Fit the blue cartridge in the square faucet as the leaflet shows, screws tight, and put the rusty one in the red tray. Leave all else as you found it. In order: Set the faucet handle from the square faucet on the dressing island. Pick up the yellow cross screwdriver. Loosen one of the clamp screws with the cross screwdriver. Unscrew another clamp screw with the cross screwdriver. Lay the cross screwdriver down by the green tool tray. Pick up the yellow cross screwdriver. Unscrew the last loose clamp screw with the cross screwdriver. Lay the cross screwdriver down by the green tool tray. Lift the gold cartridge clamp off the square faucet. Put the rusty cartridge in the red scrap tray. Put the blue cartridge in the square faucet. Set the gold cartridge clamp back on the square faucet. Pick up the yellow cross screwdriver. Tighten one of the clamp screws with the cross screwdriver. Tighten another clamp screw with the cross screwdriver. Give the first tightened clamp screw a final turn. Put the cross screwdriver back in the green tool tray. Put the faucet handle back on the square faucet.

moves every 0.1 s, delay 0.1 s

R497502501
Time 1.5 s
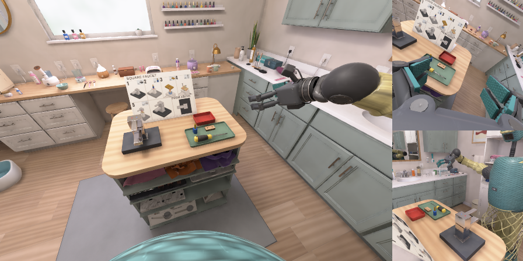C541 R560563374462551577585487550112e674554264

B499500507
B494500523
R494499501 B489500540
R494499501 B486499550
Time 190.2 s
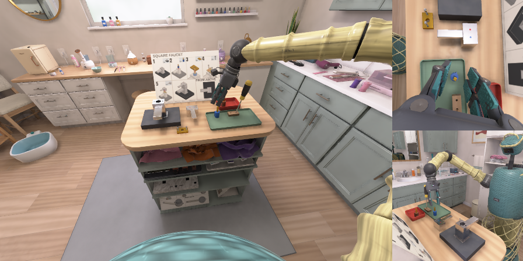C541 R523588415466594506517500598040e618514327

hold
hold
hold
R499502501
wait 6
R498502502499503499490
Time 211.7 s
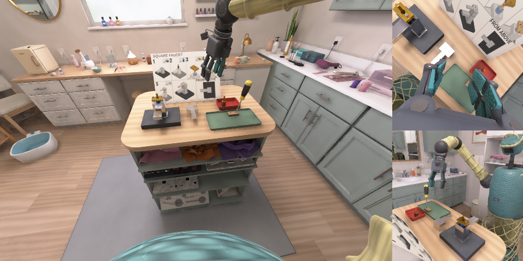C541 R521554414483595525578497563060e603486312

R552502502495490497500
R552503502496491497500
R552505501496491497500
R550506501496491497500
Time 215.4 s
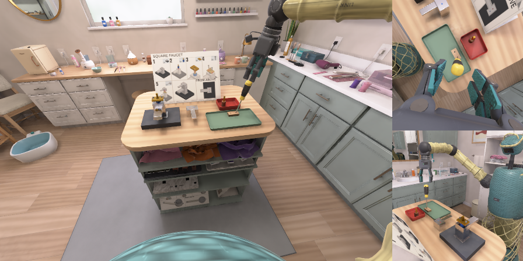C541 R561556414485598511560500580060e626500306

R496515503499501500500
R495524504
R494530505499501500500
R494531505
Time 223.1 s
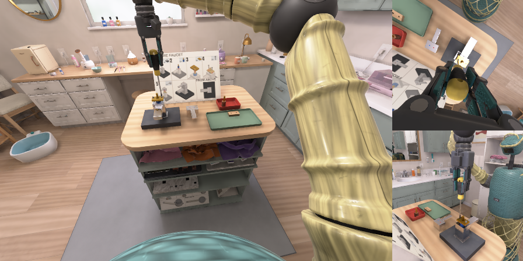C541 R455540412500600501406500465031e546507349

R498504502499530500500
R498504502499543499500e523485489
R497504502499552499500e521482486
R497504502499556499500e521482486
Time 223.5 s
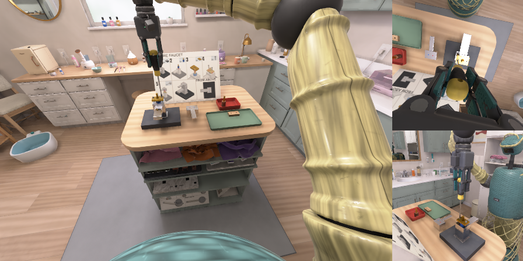C541 R455540412499600500401499514031e545502346

R497504502500556499500e520482486
R498504503500555499500e520482485
R499504503500556499500e519481484
R499504503500556499500e517480483
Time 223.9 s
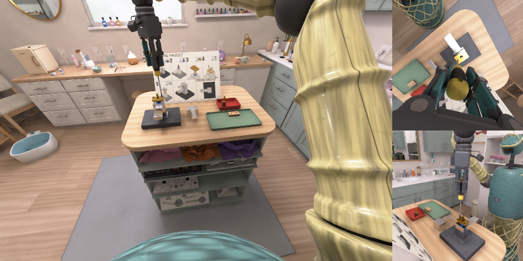C541 R455540413499600500444500583031e542496341

R498504503500555499500e515480482
R498504503500556499500e513480482
R498504503499556498500e512480481
R499504503499556498500e510479480
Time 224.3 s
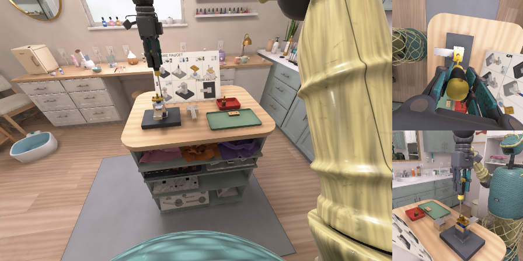C541 R454540413499600500524500597031e537489334

R499504502500556498500
R499504502500556498500
R498504502500556498500
R499504503499556498500e502480478
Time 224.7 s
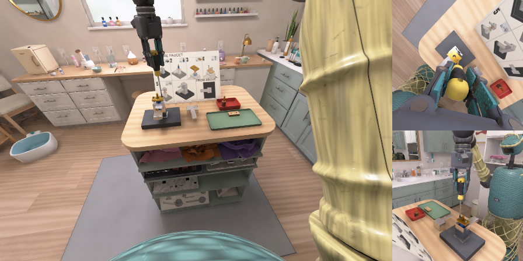C541 R455540413499600500588501548031e531483327

R499504502499556498500e500480477
R499504502500554498500e500482478
R499504502500551498500e503485481
R499504502499551498500e510488487
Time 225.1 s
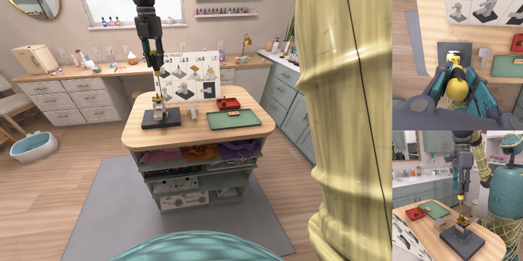C541 R455540413499600500595501469031e523479320

R499504502499551498500e517491493
R499503502499551498500e521492496
R500503502499551499500e523492496
R500503502499542499500e522492496
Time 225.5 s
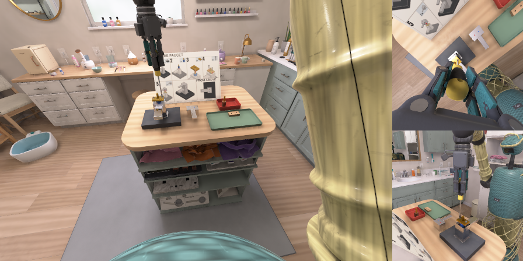C541 R455540413499600500547501412031e522478319

R499503501500521498500
hold
hold
R498503502
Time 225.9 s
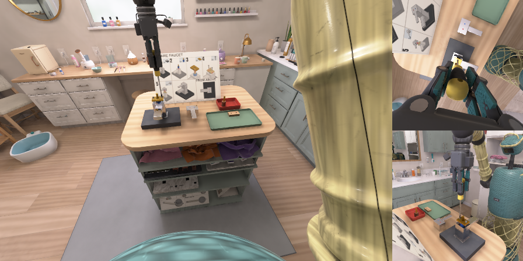C541 R455540413499600501520501402031e521478318

R499501502e525495500
R499497502e529495501
R499495502499489500500e541500511
R498497502499468500500e562514530
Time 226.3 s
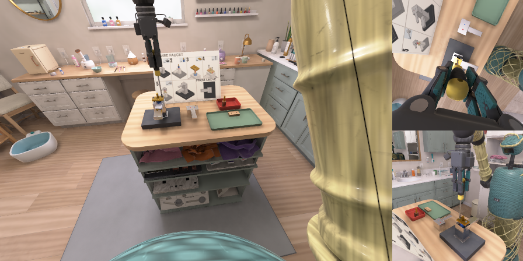C541 R455539413500600501523500403031e525479321

R499501503500451500500e571527541
R500502505500445501500
R500501503499445501500
R496499499500444500500
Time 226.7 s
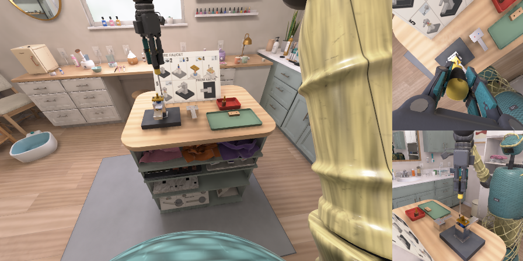C541 R455539413500600500574500433031e536488333

R493501500500444500500
R495502502500444500500
R499502503499447500500e536510509
R502502503499451500500
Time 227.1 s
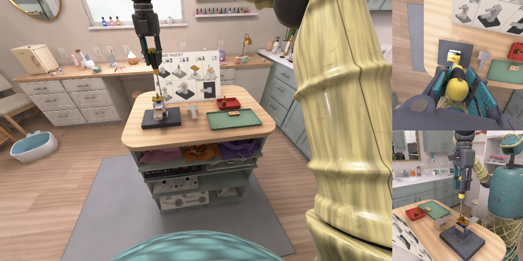C541 R454538413500600500598500520031e542497341

R501502503500452501500
R499503503500449501500
R498502501500446500500
R497501500500446500500e529510507
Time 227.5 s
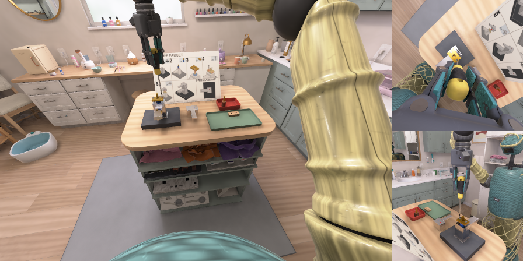C541 R455539413499600500557500582031e545503346

R497501500500447500500
R497502501500447500500
R499503502500447500500
R500502502500447500500
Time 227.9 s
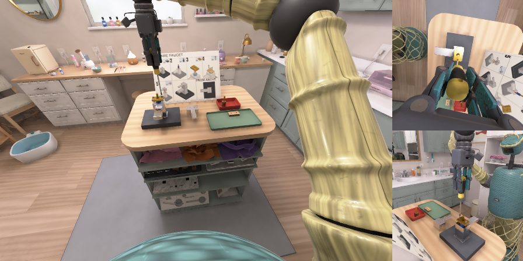C541 R454538412500600500481499598031e546508350

R500502502500448500500
R499501502500448500500
R498502502500448499500
R499502502500447499500
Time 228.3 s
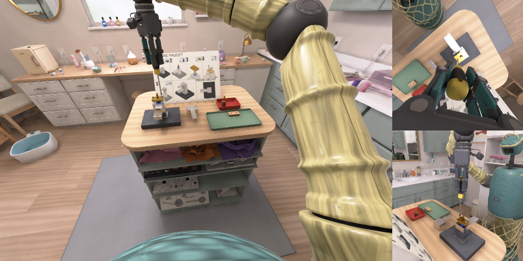C541 R455538412499600500417499556031e547514353

R499502502500446500500
R499501502500452500500e527517508
R499502502500462500500
R499505502499475500500
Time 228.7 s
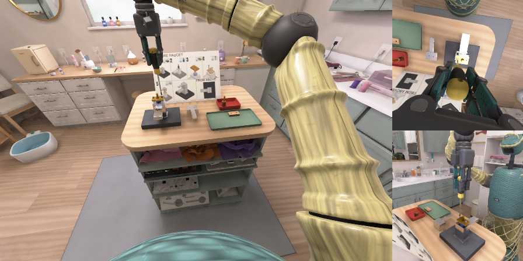C541 R455538412500600500401500485031e547520356

R499508502499488500500
R498509502500504499500
R497506502500519499500
R498504502500533499500
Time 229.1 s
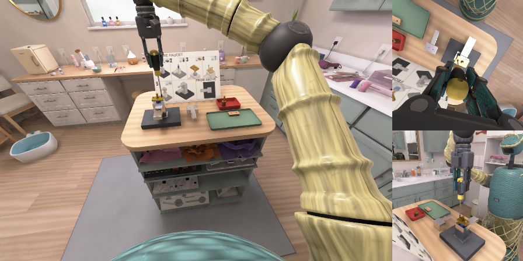C541 R455540412500600500404500473031e547521357

R498504502500544500500
R498504503500551500500
R498504503500553499500
R497504503500554499500
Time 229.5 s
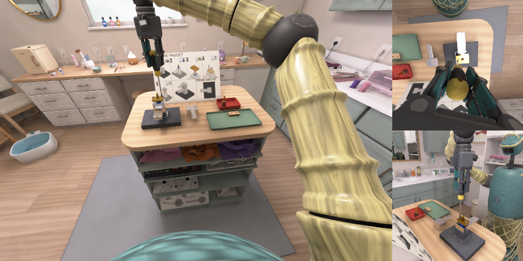C541 R455540412499600500409499541031e547516355

R497504503500554499500
R498504503500554499500
R498504503500555499500
R498504503500554499500
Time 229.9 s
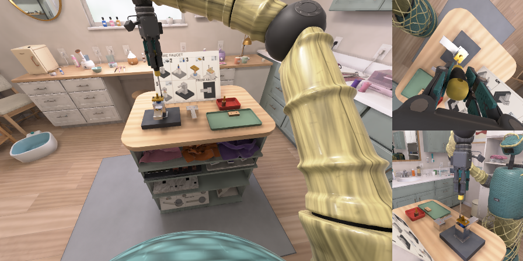C541 R454540412500600500465500594031e547511351

R498504503500554499500
R499504503500554499500
R499504503500555499500
R499504503500555499500
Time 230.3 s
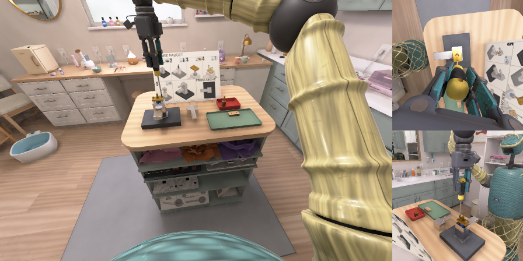C541 R454540413499600500534500594031e546506348

R499504503499556498500
R498504503499556498500
R499504503500556498500
R499504502500555498500
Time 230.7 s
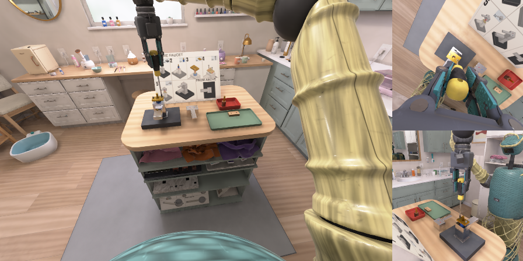C541 R454540413499600500596501528031e543498343

R499504502500556499500
R499504502499557499500
R499504502499556498500
R499504502499556498500
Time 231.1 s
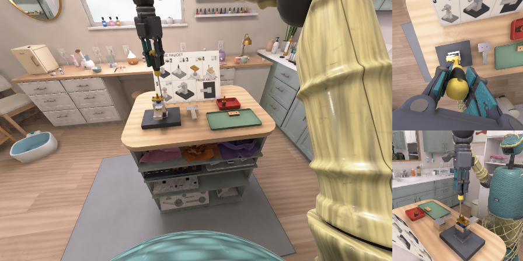C541 R455540413499600500585501448031e539492337

R499504502500556498500
R499504501500552498500
R499504502500532498500
R499504502499512499500
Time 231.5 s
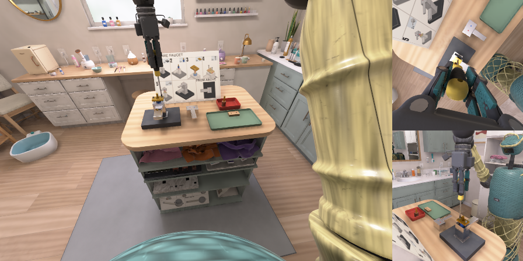C541 R455540413499600501525501403031e535486331

R500503503499502499500
hold
R499503502
R498499502
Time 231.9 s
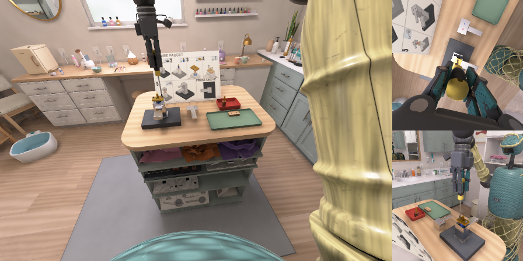C541 R455540413499600500520500402031e535486331

R497496502500496498500e528500503
R497495502500476499500e537509512
R498499502500456500500
R500502503499447500500
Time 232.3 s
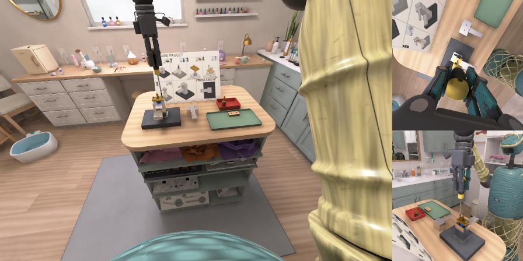C541 R455539413500600500543500410031e538491336

R499502503500445500500
R498501502500448501500
R498501501500451501500
R498501502500452500500e531506505
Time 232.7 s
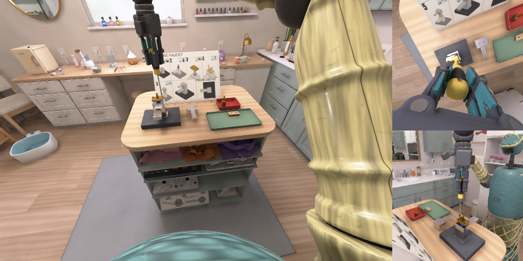C541 R455539413500600500595500467031e542497341

R498502502500448500500
R498502502500446500500
R499502502500445500500
R499502503499445500500
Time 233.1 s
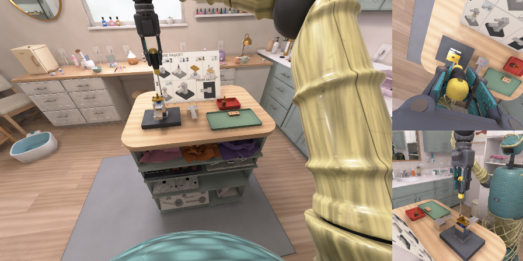C541 R455539413500600501590500543031e545502346

R499502502499446500500
R498502502500447500500
R498501501500447500500
R498501501500446500500
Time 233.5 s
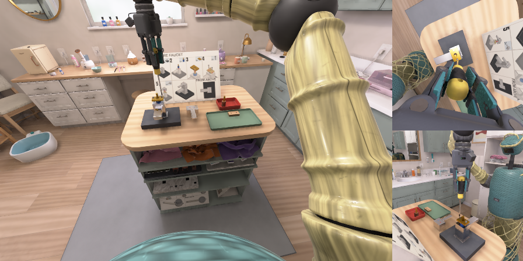C541 R455539413500600500531500595031e546508350

R498502502500447500500
R498502502500448500500
R499502502500447500500
R499502502500447500500
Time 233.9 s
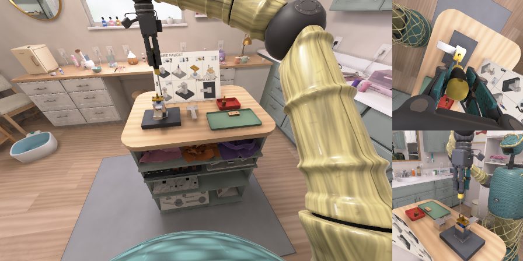C541 R454539412500600500453500588031e547514353

R499502502500447500500
R499502502500447500500
R499502502499448500500
R499501502500449500500
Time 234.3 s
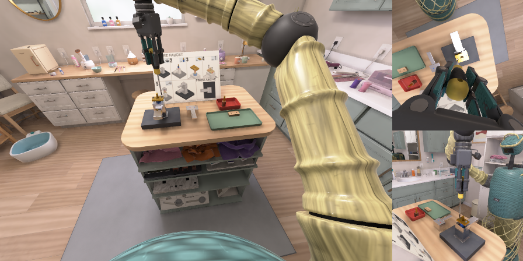C541 R455539412500600500404499528031e547519356

R499502502500456500500e526515507
R499503502500467500500
R498507502500482499500
R498509502500496499500
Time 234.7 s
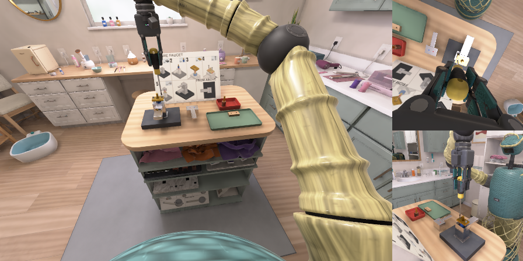C541 R455539412500600500404500471031e547524358

R498507501500512500500
R499505502500526500500
R498504503499539500500
R498504503499548499500
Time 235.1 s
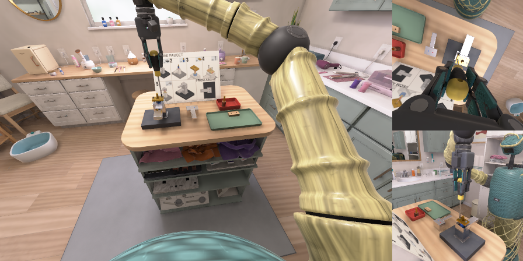C541 R455541412499600500400499495031e548522358

R497504503500553499500
R497504502500553499500
R498504503500553499500
R498504503500554499500e527491494
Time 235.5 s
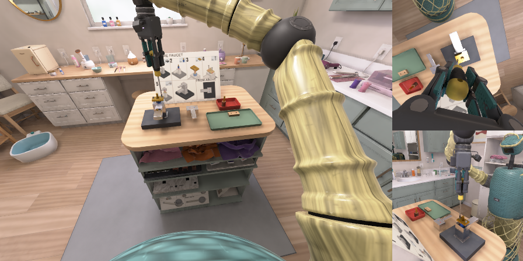C541 R455541412500600500425500566031e547517355

R498504503500554499500
R498504503500554499500
R499504503500554499500
R499504503500553499500
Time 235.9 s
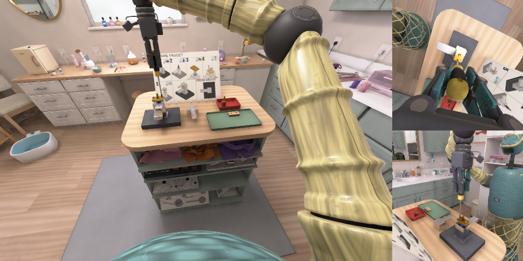C541 R454541413500600500486500599031e547514354

R499504503500553499500
R498504503500553499500
R498504503500553498500
R498504503500554498500
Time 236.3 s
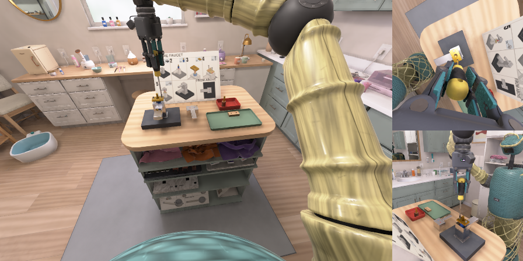C541 R454541413499600500568501574031e546507349

R499504502500554498500
R499504502500555499500
R499504502500556499500
R499504503499556498500
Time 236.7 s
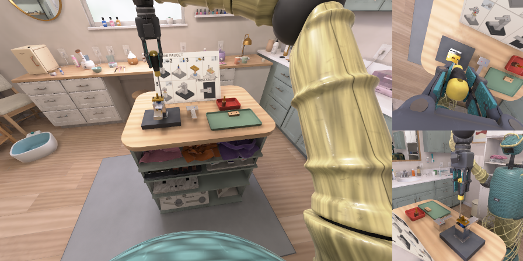C541 R455541413499600500600501501031e545500344

R499504503499556498500
R499504502499556498500
R499504502500555498500
R499504502500555498500
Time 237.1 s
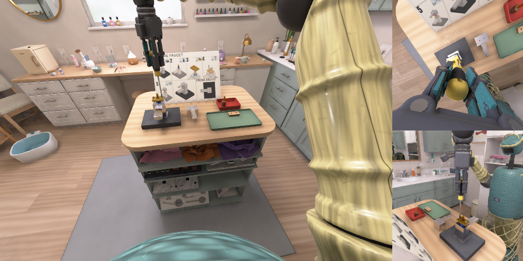C541 R455541413499600500568501427031e541493339

R499504502499547498500
R499504502499526498500
hold
hold
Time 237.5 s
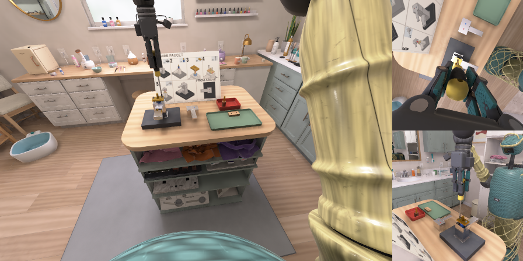C541 R455541413499600501520501402031e539490335

R500499503
R499496502499496499500
R498495502500476499500
R497498501501455499500
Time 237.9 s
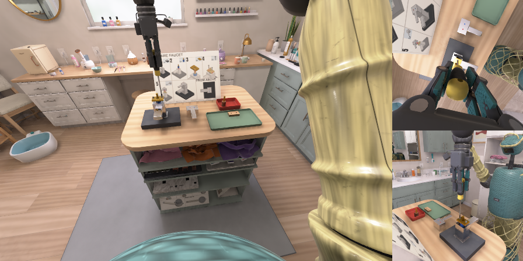C541 R455539413500600500527500404031e538491336

R497501502500447500500
R499502503500444500500
R500502503500445501500
R499501502499444501500
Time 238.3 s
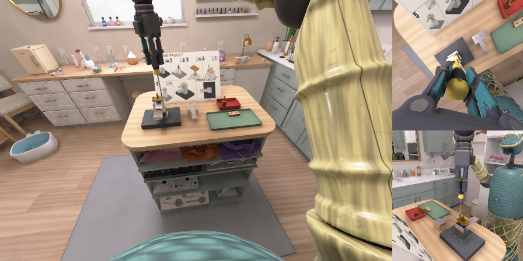C541 R455539413500600501588500452031e543497341

R498501502499444500500
R498502502500445500500
R498502502500446500500
R499502502500447500500
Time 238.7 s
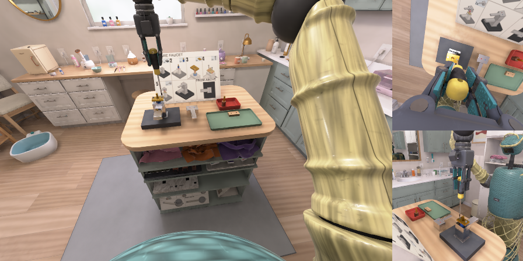C541 R455539413500600500595500532031e545504347

R498502502500447500500
R498502502500448500500
R499502502500447500500
R499502502499447500500
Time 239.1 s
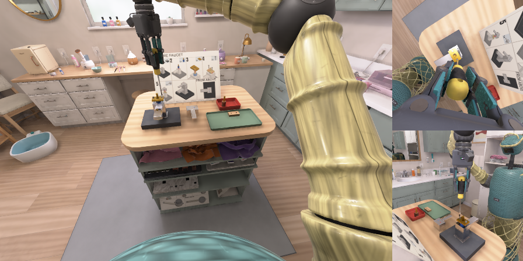C541 R454539413500600500544500590031e546510351

R499502502499447500500
R498502502500448500500
R499501501500447500500
R499501502500447500500
